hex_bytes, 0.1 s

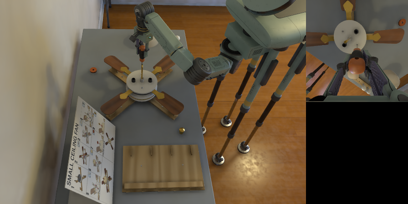R -2 993 1085, 0 100 0, -72 0 70, 31. Base. Camera 2042, 4 79 61, 100 -5 0

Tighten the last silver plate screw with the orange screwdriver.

80D8008007F8818ACEC9A800800800
